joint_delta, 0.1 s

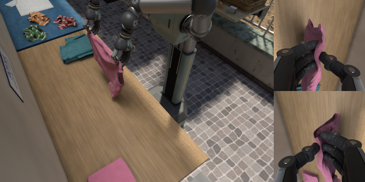R joints 141 35 -118 107 -73 22 -21, 560 -186 1213, 34 0 -94, -94 1 -34, 0, tips 0 -7 143, 23 11 147, 0 11 145, -23 11 147. L joints 145 27 -125 107 -65 25 -15, 561 159 1212, 34 0 -94, 94 0 34, 1, tips 0 7 143, 23 -12 147, 0 -11 146, -23 -11 146. Torso joints 758. Base. Camera 910 851 1898, -36 -53 -77, -83 56 -1

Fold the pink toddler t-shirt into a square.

R498501498497501500496499t500511494i500500500m500485493r500500500 L498496500496500501500499t500489495i500501499m500515493r500500500 B496505493
